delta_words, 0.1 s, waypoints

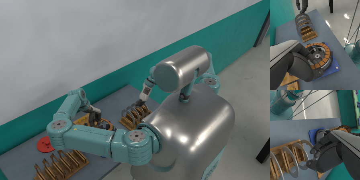R 116 960 1103, -26 90 34, -34 24 -91, 18, tips 15 30 124, 21 63 126, 4 63 125. L -131 949 865, 7 91 -41, -56 -30 -77, 7, tips 15 -32 124, 15 -64 125, 7 -45 63. Base. Camera 1142, 5 62 79, 100 -9 0

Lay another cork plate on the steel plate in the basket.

R right 15 down 2 away 27 tipnear 8 cw 9 tipright 2 open 1t500499500i500501500m500501500 L right 11 down 26 away 16 tipaway 8 cw 4 tipright 11 close 7t501485495i502515495m500501501 B500500500
